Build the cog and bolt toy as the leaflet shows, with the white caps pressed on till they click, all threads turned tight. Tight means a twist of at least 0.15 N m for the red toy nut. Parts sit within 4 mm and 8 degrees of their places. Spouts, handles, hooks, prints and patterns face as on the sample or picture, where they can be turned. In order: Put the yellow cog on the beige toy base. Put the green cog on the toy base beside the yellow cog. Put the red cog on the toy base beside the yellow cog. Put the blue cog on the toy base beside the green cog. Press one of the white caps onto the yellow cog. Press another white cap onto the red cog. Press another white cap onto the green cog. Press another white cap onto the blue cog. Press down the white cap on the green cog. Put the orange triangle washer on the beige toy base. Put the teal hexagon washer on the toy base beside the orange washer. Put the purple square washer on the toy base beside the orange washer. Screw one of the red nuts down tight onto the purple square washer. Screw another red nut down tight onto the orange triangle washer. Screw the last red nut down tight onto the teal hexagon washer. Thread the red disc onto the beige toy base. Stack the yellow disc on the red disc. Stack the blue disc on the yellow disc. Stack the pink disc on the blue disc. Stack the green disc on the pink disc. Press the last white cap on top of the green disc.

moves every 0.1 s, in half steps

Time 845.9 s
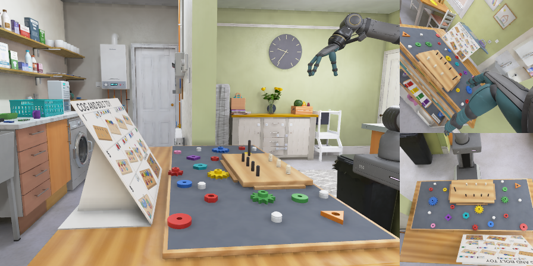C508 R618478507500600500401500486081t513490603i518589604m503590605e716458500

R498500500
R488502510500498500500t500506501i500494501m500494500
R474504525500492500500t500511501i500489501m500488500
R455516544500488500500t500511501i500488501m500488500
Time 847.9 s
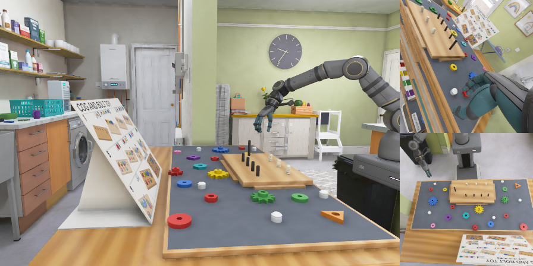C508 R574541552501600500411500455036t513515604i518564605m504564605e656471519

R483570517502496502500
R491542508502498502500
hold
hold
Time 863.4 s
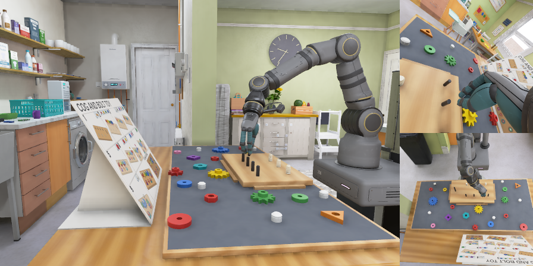C508 R535540446500600500446500416008t513529605i518549607m503549606e618460478

R405504515500496500500t500483500i500518499m500516499
R397518517m500512499
R403528516500496500500
R431534512m500503500
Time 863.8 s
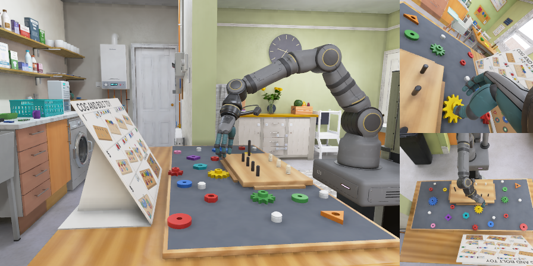C508 R518543449501600500448501414036t513515604i518563605m503564605e603468478

R461532507
R484522502
R494510501
R498504500
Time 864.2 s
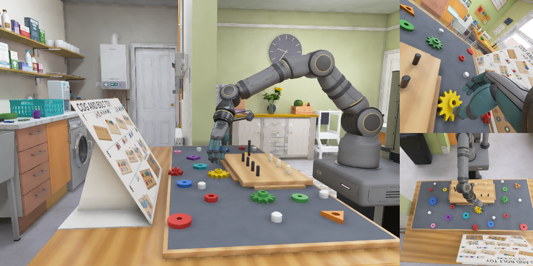C508 R514547450500600500448500414037t513515604i518564605m503564605e598472478

hold
hold
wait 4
R500516502
R501534504
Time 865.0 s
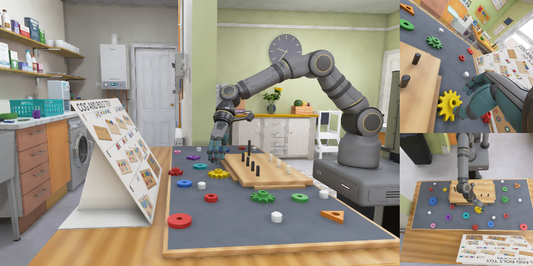C508 R514549450500600500448500414037t513515604i518564605m503564605e597473478

R501542504
R500536502
R500524500
R500512500
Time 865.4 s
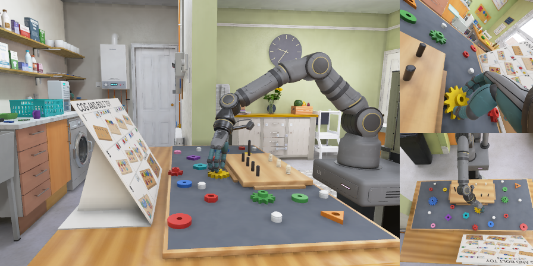C508 R514555450500600500448500414037t513515604i518564605m503564605e596475479

hold
hold
hold
R500502502t500506500i500495500m500495500
hold
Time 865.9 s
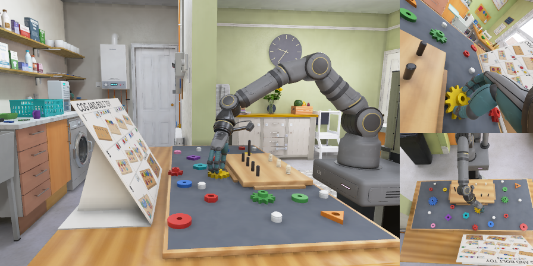C508 R514555450500600500448500414032t513517604i518561605m503562605e596475479

Ri500495500m500495500
Rt500504500i500495500m500495500
R500500500t500504500i500495500m500495500
Rt500504500i500495500m500495500
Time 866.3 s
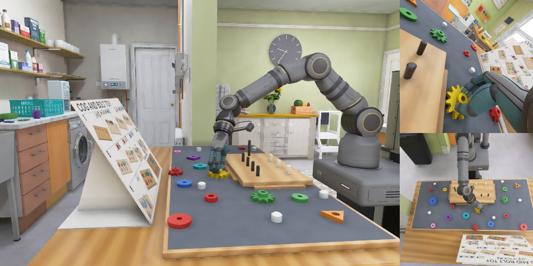C508 R514556450500600500448500414020t513523605i518555606m503555605e596475479

Rt500504500i500499500m500495500
Rt500502500m500495500
Rt500503499i500496499m500499499
Rt501507498i499493498m500499499
Rt500506499i499494499
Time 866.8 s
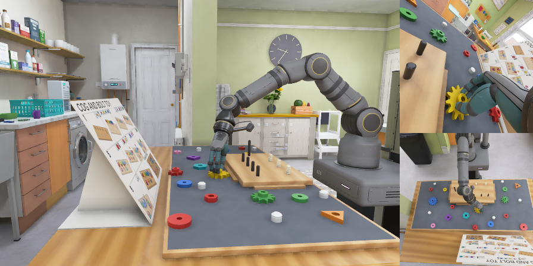C508 R514556450500600500448500414018t513524604i518554605m503554605e596475479

R500500502t500507498
Rm501498499
Rt501507498i500494498
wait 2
R502480502500498500500
R507460503e515484493
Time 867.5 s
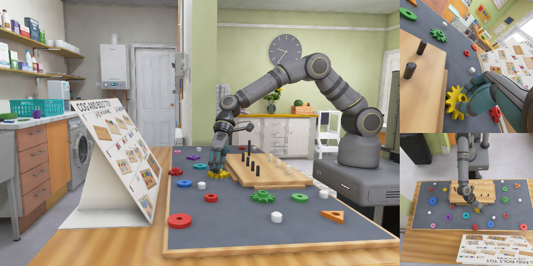C508 R514555450500600500449500414017t513524604i518554605m504554605e596475479

R520436499500496500500
R540426495500496500500
R567430489500492500500
R588446488500492500500t501509498
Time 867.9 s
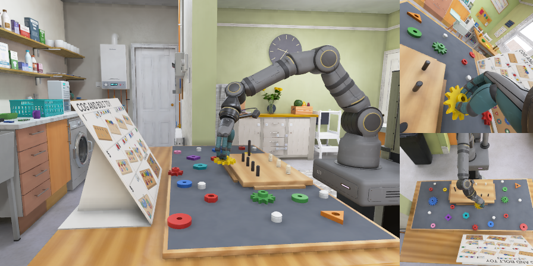C508 R521543449500600500451500413018t513524604i518554605m504554605e604468478

R595468487500492500500t501510497i500493498m500497499
R591486488500492500500
R570500490500492498500
R546508494500494498500
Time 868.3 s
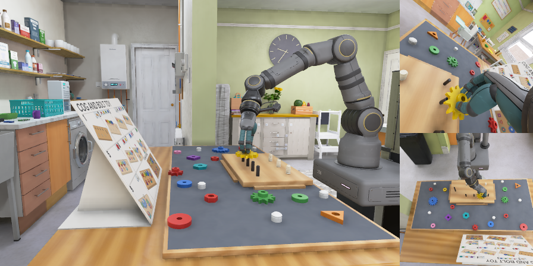C508 R537539447499600500455500410017t513524604i519554605m504554605e617460479

R522510497500496498500
R510506498
Rt501506499i499495499m500498500
hold
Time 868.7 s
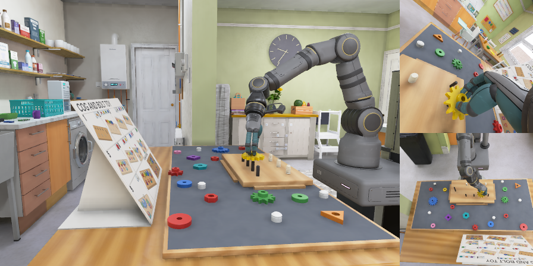C508 R540541446500600500457500410017t513524604i518554605m504554605e618459479

Rm500498499
hold
hold
hold
